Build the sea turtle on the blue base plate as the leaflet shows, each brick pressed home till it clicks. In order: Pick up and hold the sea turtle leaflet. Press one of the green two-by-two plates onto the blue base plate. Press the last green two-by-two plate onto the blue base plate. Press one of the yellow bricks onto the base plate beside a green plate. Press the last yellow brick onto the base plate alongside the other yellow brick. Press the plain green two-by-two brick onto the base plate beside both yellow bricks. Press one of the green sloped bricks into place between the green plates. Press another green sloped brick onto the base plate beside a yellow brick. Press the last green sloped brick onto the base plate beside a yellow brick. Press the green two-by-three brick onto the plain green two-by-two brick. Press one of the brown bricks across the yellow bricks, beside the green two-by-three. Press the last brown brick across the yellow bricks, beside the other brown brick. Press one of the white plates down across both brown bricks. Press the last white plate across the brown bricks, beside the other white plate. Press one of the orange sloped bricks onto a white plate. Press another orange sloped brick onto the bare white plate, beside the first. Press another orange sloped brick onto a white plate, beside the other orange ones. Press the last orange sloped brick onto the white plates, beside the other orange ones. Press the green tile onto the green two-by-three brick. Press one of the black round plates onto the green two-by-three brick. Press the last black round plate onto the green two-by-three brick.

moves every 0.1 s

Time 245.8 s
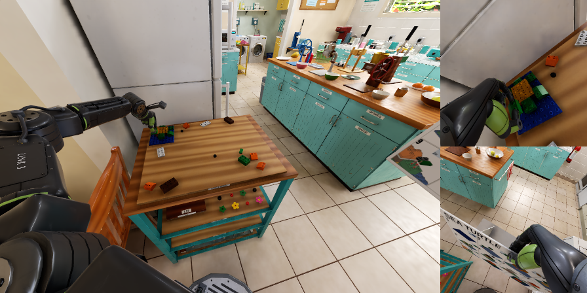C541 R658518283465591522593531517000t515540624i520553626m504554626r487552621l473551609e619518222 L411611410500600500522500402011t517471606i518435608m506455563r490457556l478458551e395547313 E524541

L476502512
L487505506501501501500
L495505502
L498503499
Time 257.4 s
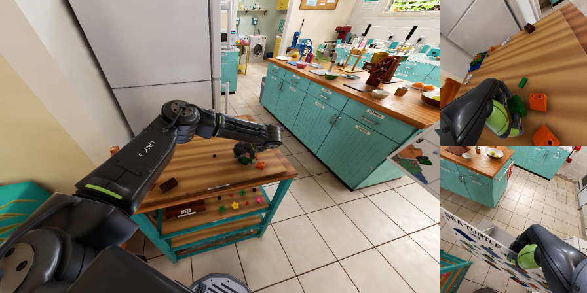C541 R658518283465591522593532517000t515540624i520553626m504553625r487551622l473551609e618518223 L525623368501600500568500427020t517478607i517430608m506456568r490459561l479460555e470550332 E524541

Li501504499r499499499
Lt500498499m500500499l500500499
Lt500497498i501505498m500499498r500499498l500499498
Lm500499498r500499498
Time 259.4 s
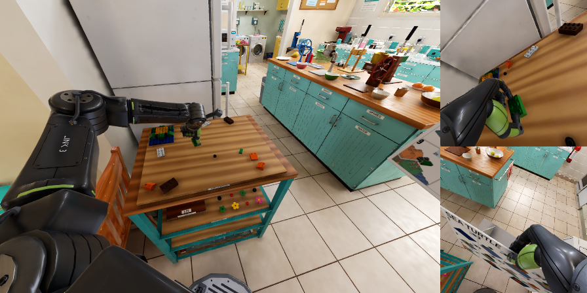C541 R658519283465591522593532517000t515540624i520553626m504554626r486551622l473551609e619518222 L465613391500600498546499411020t517478607i517430608m506456565r490457558l478459552e417542327 E524541

L450494519501507500500m500500498l500499499e468503484
L449494519501506500500i500505498e471505484
L449495518500506500500e474506484
L449495518500507500500e479504486
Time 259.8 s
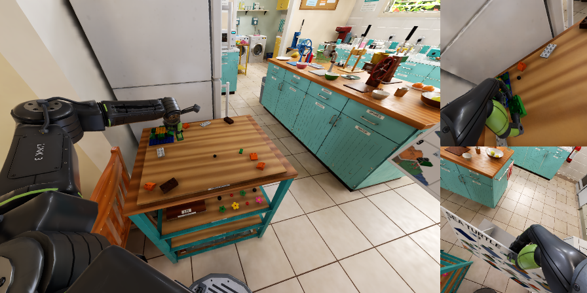C541 R658519283465591522593532517000t515540624i520553626m504554626r486551621l473551609e619518222 L443611399500600498536499407020t517478607i517430608m506456563r490458557l478458552e404544320 E524541

L449494519500507500500
L450495518500507500500m500500501l501501500
L454496516501506500500
L460498514501505500500t499496498i501506498
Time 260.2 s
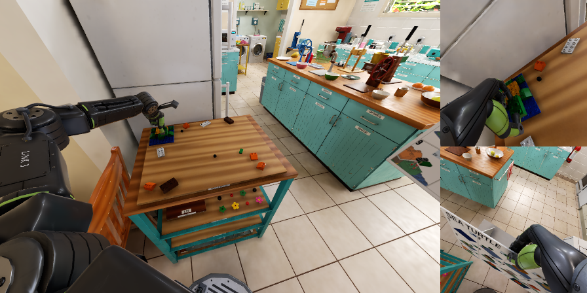C541 R658518283465591522593532517000t515540624i520553626m504554626r486551621l473551609e619518222 L423609407500600499527499404020t517478607i517430608m506456564r490458557l479459552e397546315 E524541

L472500510500504500500m500499499
L484505505500502501500r499499499l500499499
L494506501
Lt500498499i501504499
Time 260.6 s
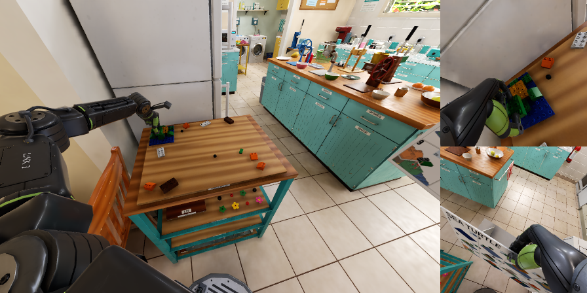C541 R658518283465591522593532517000t515540624i520553626m504554626r486551621l473551609e619518222 L417612409499600498525499403021t517478607i517430608m506455563r490457556l478458551e396548315 E524541

Lt500499499i501503499m500501502r500501502l501501502
Lm500501503r500501503l501501503
Lm500501504r500501503l501501503
Lr500501502
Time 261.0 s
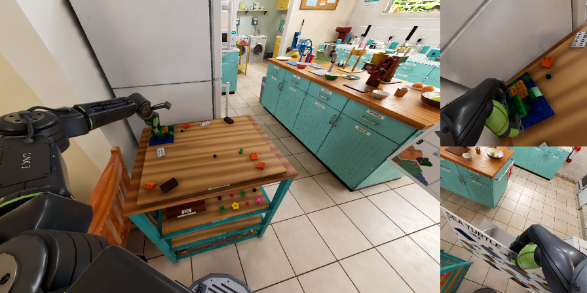C541 R658518283465591522593532517000t515540624i520553626m504554626r486551621l473551609e619518222 L417612409499600499525499403020t517478607i517430608m506456566r490458559l479459554e396548315 E524541

hold
L501499499
hold
hold
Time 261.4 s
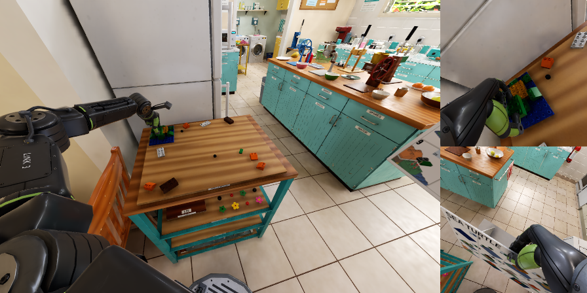C541 R658518283465591522593532517000t515540624i520553626m504554626r486551621l473551609e619518222 L417612409499600499525499403020t517478607i517430608m506456567r490459560l479459554e396548315 E524541

hold
L500503499502500500500
L500507499503500500500
L499509499
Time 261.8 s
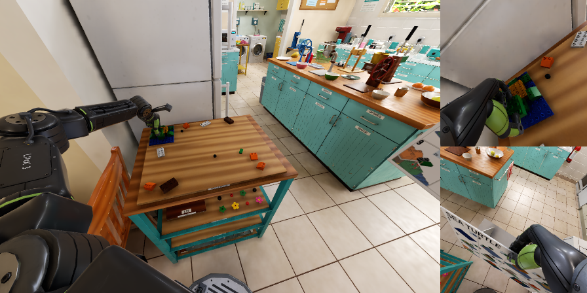C541 R658518283465591522593532517000t515540624i520553626m504554626r486551621l473551609e619518222 L417614409499600501525501403020t517478607i517430608m506456567r490459560l479459554e396549315 E524541

L500508499
L500504499
L500501499e502497501
L500500499
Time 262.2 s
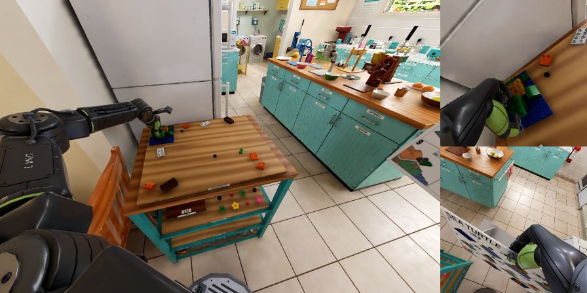C541 R658518283465591522593532517000t515540624i520553626m504554626r486551621l473551609e619518222 L417616409499600501525501403020t517478607i517430608m506456567r490459560l479459554e396549315 E524541

L500500499
hold
L499500499
hold
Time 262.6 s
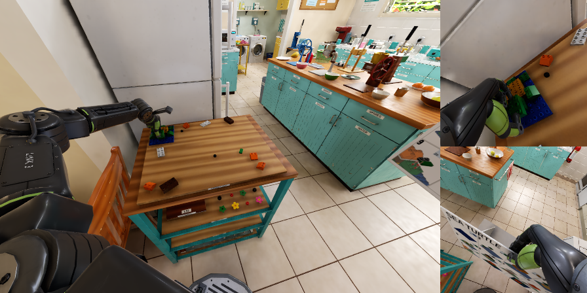C541 R658518283465591522593532517000t515540624i520553626m504554626r486551621l473551609e619518223 L417616410499600501525501403020t517478607i517430608m506456567r490459560l479459554e396548315 E524541

hold
L499498499
Rt501519492m500498499r501498499 L499496499
hold
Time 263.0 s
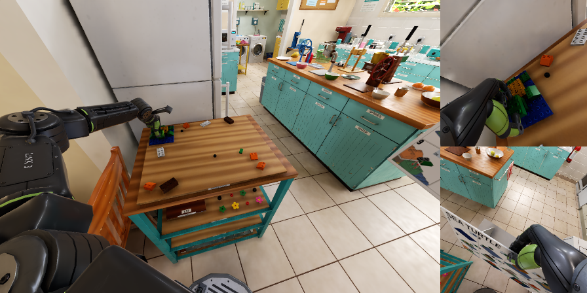C541 R658518283465591522593532517000t515540624i520553626m503553626r487551622l473551609e619518222 L417615409499600501525501403020t517478607i517430608m506456567r490459560l479459554e396548315 E524541

L499498500
L499500500
hold
L500501499
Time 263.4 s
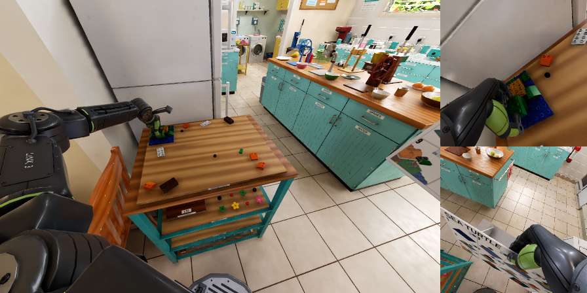C541 R658518283465591522593532517000t515540624i520553626m503553626r487551622l473551609e619518222 L417616410499600501525501403020t517478607i517430608m506456567r490459560l479459554e396548315 E524541

L499501499
L499501499
hold
hold
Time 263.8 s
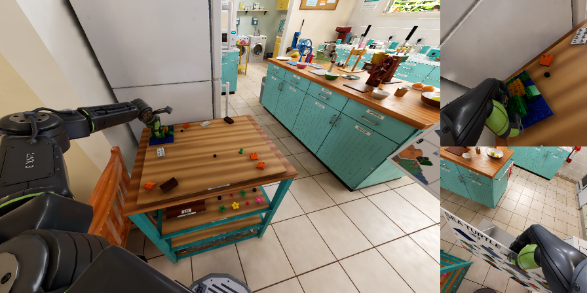C541 R658518283465591522593532517000t515540624i520553626m503553626r487551622l473551609e619518223 L417616410499600501525501403020t517478607i517430608m506456567r490459560l479459554e396549315 E524541

hold
L499502499t500497499i500505499
L499504499i500505498m500500499r500499499l500500499
L499507499m500500498r500499498l500500498
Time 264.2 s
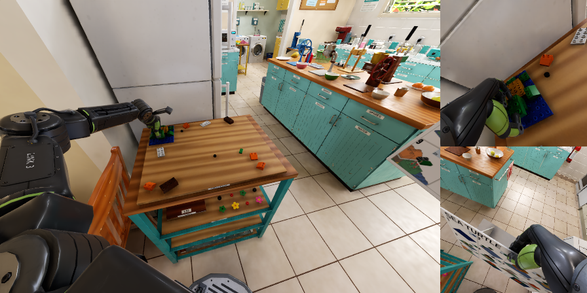C541 R658518283465591522593532517000t515540624i520553626m503553626r487551622l473551609e619518223 L417617410499600502524502403020t517478607i517430607m506456567r490458559l478459554e396549316 E524541

L499509499t500496498i501506498m500500497r500499498
L499509499r500499498l500499498
L499510499t500496499m500499498r500499498
L498511499
